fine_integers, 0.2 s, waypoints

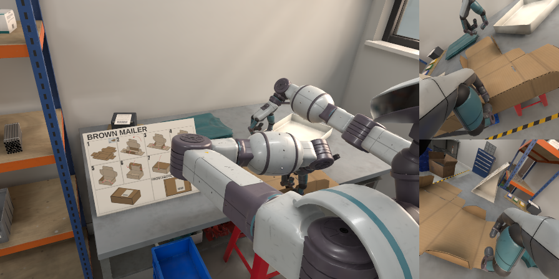R 934 -203 98, -7 0 -100, 6 100 0, 14, tips 25 34 133, 26 83 135, 9 54 92. L 577 -146 41, -15 -2 -99, -98 -15 15, 0, tips 24 -43 132, 28 -62 135, 9 -56 78. Base. Camera -126 542 800, 79 -35 -51, -38 -92 6
93421,-20324,9810,-915,-30663,-16,1433,2451,3384,13317,2561,8291,13496,853,5423,9250,57734,-14596,4087,22973,-19739,-1522,0,2388,-4335,13157,2823,-6182,13451,892,-5569,7830,0,0,0

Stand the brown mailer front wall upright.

93454,-20338,9779,-914,-30655,-16,1393,2450,3380,13314,2562,8346,13524,853,5424,9262,60846,-13557,3985,22758,-20082,-1434,0,2497,-5030,12950,2937,-5472,13000,893,-5573,7823,10,-5,-1
